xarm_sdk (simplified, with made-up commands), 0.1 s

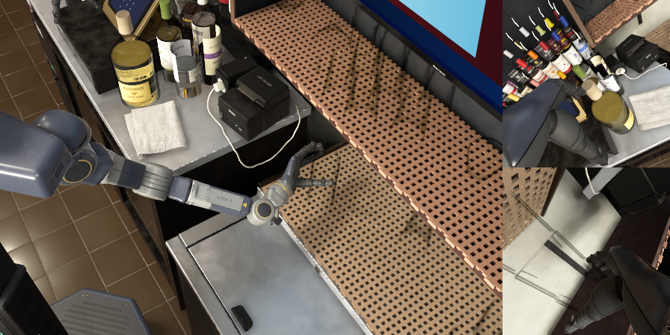R 437 -753 1014, 39 -91 14, 92 39 0, 96, tips 15 -12 123, 21 106 124, 4 106 125, -13 107 122, -28 104 102. L 576 -7 1325, -1 -12 -99, -69 72 -8, 96, tips 15 12 123, 21 -106 124, 4 -106 125, -13 -107 122, -28 -104 102. Camera -581 -789 2258, 61 15 -78, 23 -97 -1
right.set_servo_cartesian([436.9, -753.3, 1013.7, -0.1, 82.1, -66.9])
right.set_gripper_position(850)
right.move_thumb(15.0, -12.1, 123.1)
right.move_index(21.1, 105.7, 124.2)
right.move_middle(4.0, 106.4, 125.3)
right.move_ring(-12.5, 106.7, 121.6)
right.move_little(-28.1, 104.4, 102.2)
left.set_servo_cartesian([575.8, -6.5, 1324.6, -175.2, -5.1, -136.6])
left.set_gripper_position(850)
left.move_thumb(15.0, 12.0, 123.1)
left.move_index(21.1, -105.6, 124.2)
left.move_middle(4.0, -106.2, 125.3)
left.move_ring(-12.6, -106.9, 121.5)
left.move_little(-28.1, -104.4, 102.2)

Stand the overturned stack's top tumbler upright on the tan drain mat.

right.set_servo_cartesian([436.8, -753.6, 1013.8, 0.0, 82.1, -66.9])
right.set_gripper_position(826)
right.move_thumb(14.9, -7.1, 124.1)
right.move_index(21.1, 100.7, 125.2)
right.move_middle(4.0, 101.4, 125.3)
right.move_ring(-12.5, 101.7, 121.6)
right.move_little(-28.1, 101.4, 104.2)
left.set_servo_cartesian([575.9, -6.8, 1324.5, -175.1, -5.1, -136.6])
